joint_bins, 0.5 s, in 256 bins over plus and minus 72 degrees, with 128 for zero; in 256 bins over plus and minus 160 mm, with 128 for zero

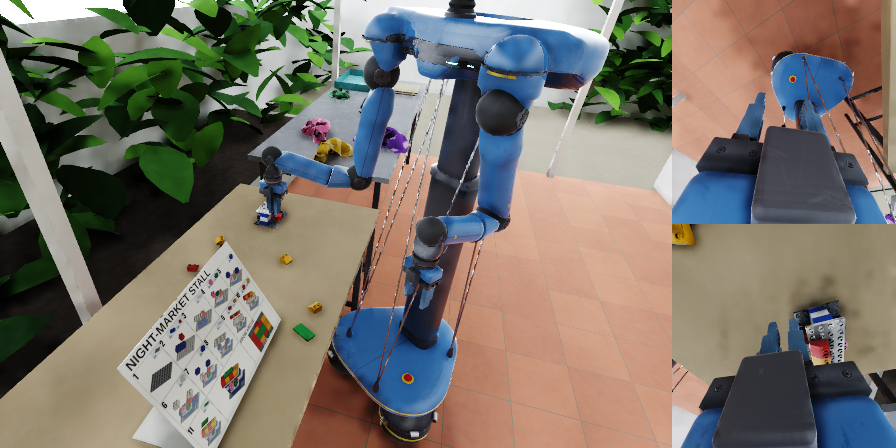R joints 38 0 107 0 -107 -70, 357 -437 110, 0 -1 -100, 52 -85 1, 16. L joints 4 -27 136 0 -109 -4, 261 230 145, 0 0 -100, 0 -100 0, 50. Torso joints 715. Base. Camera 929 722 898, -50 -67 -55, -82 58 5

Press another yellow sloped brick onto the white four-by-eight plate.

98 121 130 129 134 171 42 128 128 128 128 128 128 135 128 128 128 128
